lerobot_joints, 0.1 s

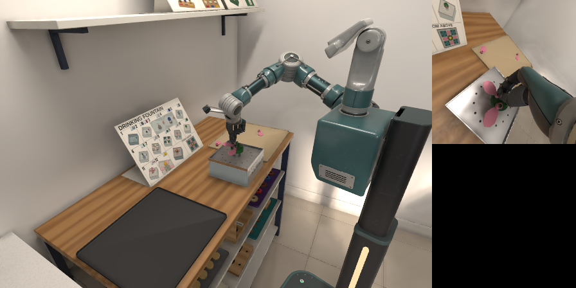R joints 114 7 -111 97 92 -100 144, 501 26 1045, -2 1 -100, 48 -87 -2, 0, tips 15 43 124, 23 51 125, 6 52 125, -10 40 66, -21 39 60. Torso joints 707. Base. Camera -127 785 1565, 61 -63 -48, -73 -68 -3
{"j1.pos": 114.2, "j2.pos": 7.3, "j3.pos": -111.1, "j4.pos": 96.9, "j5.pos": 92.1, "j6.pos": -100.2, "j7.pos": 143.6, "grip.pos": 0, "thumb_x.pos": 14.8, "thumb_y.pos": 42.9, "thumb_z.pos": 124.0, "index_x.pos": 23.4, "index_y.pos": 51.4, "index_z.pos": 125.2, "middle_x.pos": 6.3, "middle_y.pos": 52.4, "middle_z.pos": 124.8, "ring_x.pos": -9.7, "ring_y.pos": 40.0, "ring_z.pos": 66.0, "little_x.pos": -21.4, "little_y.pos": 39.2, "little_z.pos": 59.7, "t1.pos": 707.2, "forward.pos": 0.0, "left.pos": 0.0, "turn_left.pos": 0.0}

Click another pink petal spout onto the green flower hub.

{"j1.pos": 113.6, "j2.pos": 7.5, "j3.pos": -111.6, "j4.pos": 97.4, "j5.pos": 91.5, "j6.pos": -99.7, "j7.pos": 144.1, "grip.pos": 0, "thumb_x.pos": 17.9, "thumb_y.pos": 66.2, "thumb_z.pos": 112.8, "index_x.pos": 20.9, "index_y.pos": 40.2, "index_z.pos": 119.9, "middle_x.pos": 5.2, "middle_y.pos": 40.8, "middle_z.pos": 118.5, "ring_x.pos": -9.7, "ring_y.pos": 40.0, "ring_z.pos": 63.2, "little_x.pos": -20.6, "little_y.pos": 39.2, "little_z.pos": 56.9, "t1.pos": 707.2, "forward.pos": 0.0, "left.pos": 0.2, "turn_left.pos": 0.0}
